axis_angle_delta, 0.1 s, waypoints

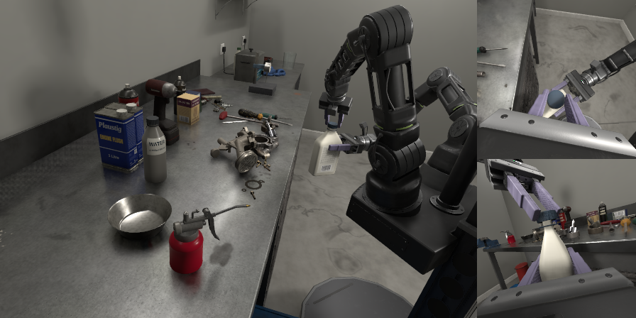R 462 4 905, 20 98 3, 98 -20 0, 53. L 462 0 1002, 31 -48 -82, -84 -54 0, 38. Camera -344 930 1426, 75 -46 -47, -48 -87 8

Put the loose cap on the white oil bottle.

right position: 0.0 0.1 0.1; rotation: -0.68 -0.69 0.25 0.2; gripper: 4.3
left position: 0.0 0.0 -0.4; gripper: 5.8
